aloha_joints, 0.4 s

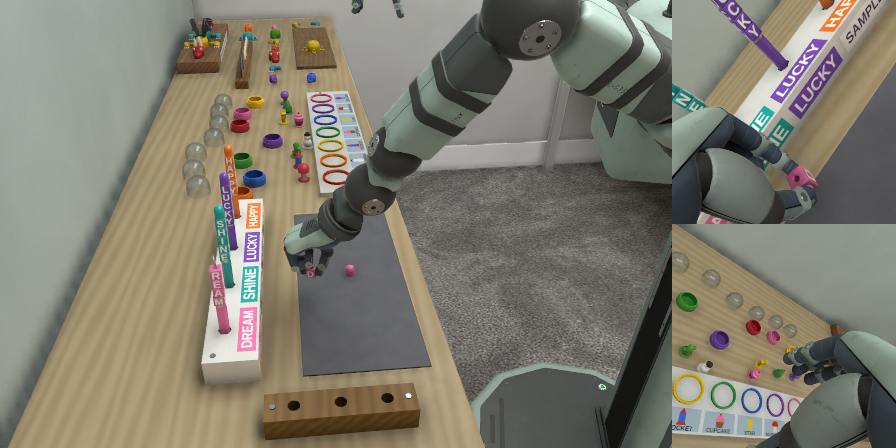R joints 156 29 36 97 58 -17 -18, 546 -265 331, 0 0 -100, 97 -26 0, 81, tips 13 -10 103, 18 89 104, 3 90 105, -11 90 102. L joints 128 25 8 104 4 11 -17, 562 251 53, 0 -14 -99, -100 -5 1, 4, tips 13 -26 104, 13 -50 105, 6 -37 55, -8 -34 50. Torso joints 699. Base. Camera 361 940 600, 19 -82 -54, -98 -22 -1
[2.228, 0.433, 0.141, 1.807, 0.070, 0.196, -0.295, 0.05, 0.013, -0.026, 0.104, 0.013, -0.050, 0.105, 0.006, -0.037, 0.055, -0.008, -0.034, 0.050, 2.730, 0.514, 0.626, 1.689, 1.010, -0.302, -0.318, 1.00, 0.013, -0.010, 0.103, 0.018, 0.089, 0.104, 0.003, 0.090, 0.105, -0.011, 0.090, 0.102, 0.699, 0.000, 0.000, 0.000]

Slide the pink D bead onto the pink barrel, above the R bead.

[2.406, 0.449, 0.101, 1.712, 0.180, -0.021, -0.195, 0.00, 0.014, -0.033, 0.103, 0.014, -0.043, 0.103, 0.006, -0.038, 0.054, -0.008, -0.035, 0.048, 2.729, 0.514, 0.626, 1.688, 1.010, -0.302, -0.319, 1.00, 0.013, -0.010, 0.103, 0.018, 0.089, 0.104, 0.003, 0.090, 0.105, -0.011, 0.090, 0.102, 0.699, 0.000, 0.000, 0.000]
